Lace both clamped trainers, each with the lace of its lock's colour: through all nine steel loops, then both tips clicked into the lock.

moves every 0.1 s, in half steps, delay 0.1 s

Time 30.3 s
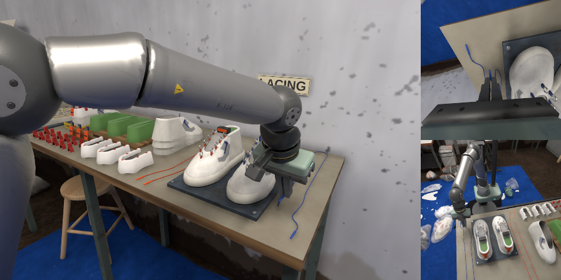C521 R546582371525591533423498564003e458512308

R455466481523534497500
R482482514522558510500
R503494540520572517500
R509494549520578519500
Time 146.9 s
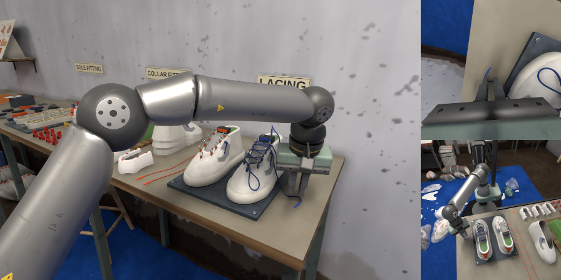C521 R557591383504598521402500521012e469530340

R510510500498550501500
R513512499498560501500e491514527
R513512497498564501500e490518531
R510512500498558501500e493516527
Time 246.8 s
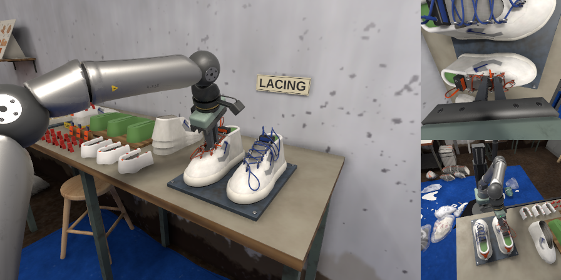C521 R506572418510593537451537421013e428530343

R496478493500500502500
R505478487504500509500
R517482481509500514500
R518492484507500512500
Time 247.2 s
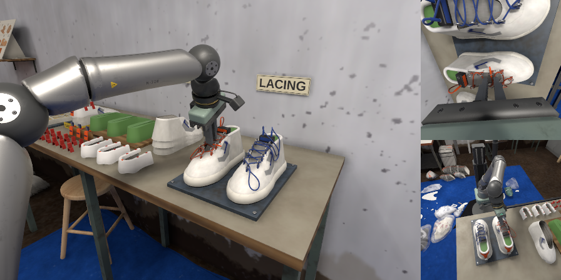C521 R506568416507592538450536421013e430530342

R510500492
R504504499
hold
hold
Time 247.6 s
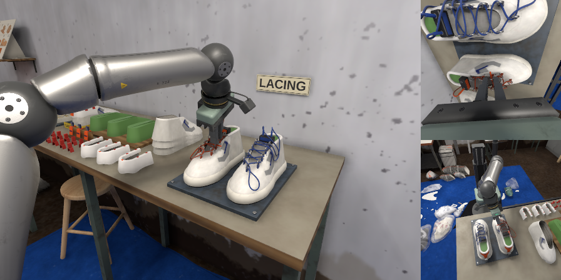C521 R509567414502591541448536422013e433529341

hold
R511510498511494515500
R517522496518488527500
R519528498514490520500
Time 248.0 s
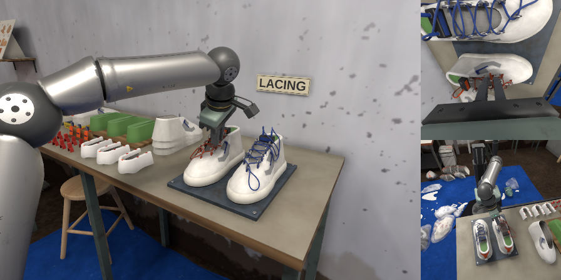C521 R510569414494589545448536422013e436529341

R508528508e513510513
R504522509e501508513
R503510503500500500488e499504506
R502504500
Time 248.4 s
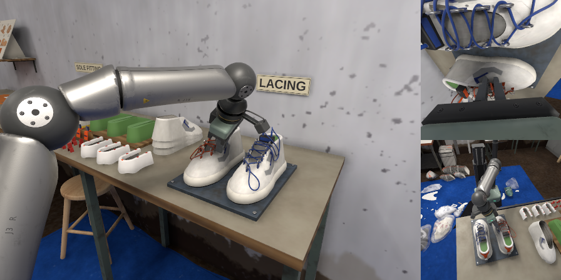C521 R512574415487587548449536422013e441531343

hold
hold
hold
hold
R512500493
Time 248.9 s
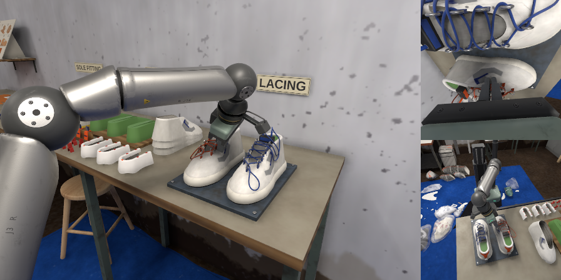C521 R512575415487587548449536422003e441531343

R525498483500506500500
R534486471498532500500
R533474467494560499500e466488488
R512474478498580510500e447488491
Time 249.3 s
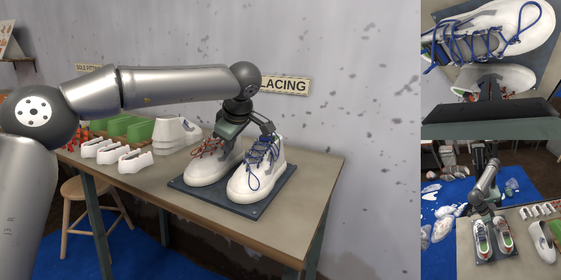C521 R518573410495587549436535432003e441531342

R487478495505590522500e438490493
R473482502508594527500e433496498
R466488506507596529500e430508510
R464492512509594529500e432520527
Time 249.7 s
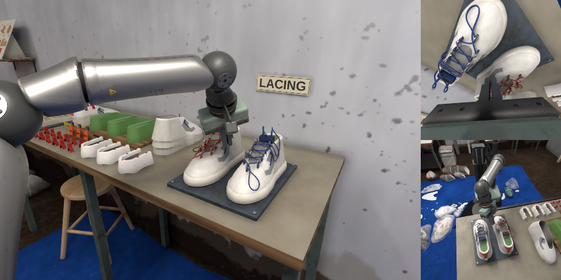C521 R515568409515587547403522490003e428529340

R467494517512594528500e437530538
R468498523515594530500e444538544
R464500528519594531500e451544548
R463502532519592531500e457548549
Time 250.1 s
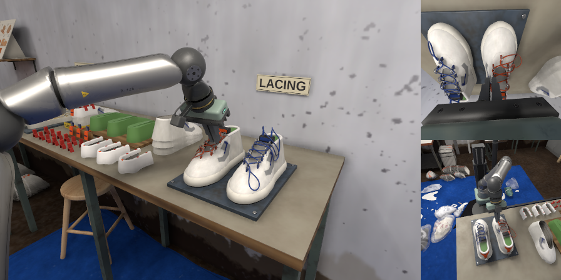C521 R507567413527587541419498558003e414535348

R460502538520592529500e465550549
R457502541520592529500e474552547
R451504548521592532500e485552546
R444510562519582533500e498546541
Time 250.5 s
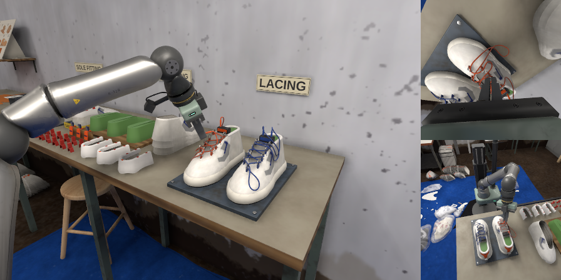C521 R498567422533589532478474594003e406546358

R435516573517568533500e508536533
R418508575511538530500e508518516
R405494569508506527500e510500502
R394480565505486524500e514488495
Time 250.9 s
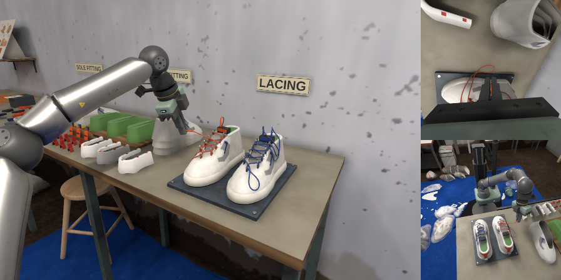C521 R482569437525593528524466591003e407554365

R389474566503478521500e520486495
R403474553505474522500e526486496
R431484531502472519500
R475508494490466500500
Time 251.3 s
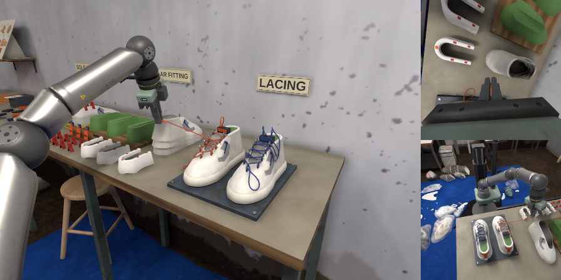C521 R461564448505595532515467593003e411552365

R513538462477460478500
R541568434469458466500
R559590420470458462500e422528500
R555600419477446468500e418526490
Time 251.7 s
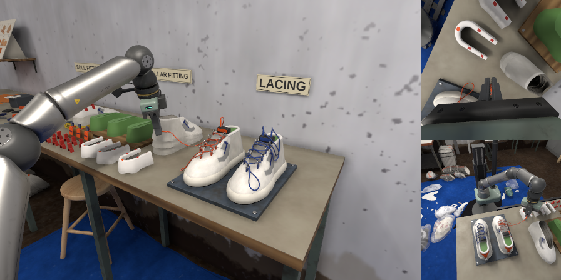C521 R465575439514597518482485597003e406553365

R545598426481436475500
R525578440490440483500
R504556458498450493500
R493530471499470498500
